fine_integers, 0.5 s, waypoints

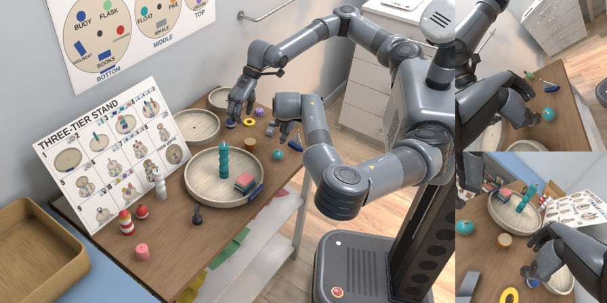R 583 -104 93, 0 0 -100, 50 87 1, 43, tips 17 17 124, 26 77 124, 6 77 124, -13 40 67. L 430 -4 117, 11 -3 -99, 5 100 -2, 36, tips 17 -21 124, 26 -73 125, 6 -73 124, -13 -41 67. Base. Camera 393 1018 970, 16 -72 -68, -98 -21 0
58316,-10429,9338,8100,30329,79,4281,1656,1733,12361,2626,7665,12436,560,7664,12441,-1309,4007,6688,43043,-447,11680,759,30265,-405,3564,1690,-2080,12359,2591,-7310,12483,560,-7278,12449,-1312,-4051,6688,0,0,0

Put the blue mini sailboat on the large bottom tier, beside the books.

58317,-10432,9327,8100,30334,90,4266,1665,1745,12362,2598,7673,12432,560,7670,12437,-1310,4007,6698,38746,-7876,11180,8524,28542,-768,3624,1658,-2153,12379,2599,-7302,12485,560,-7332,12473,-1313,-4048,6740,-2,0,-1
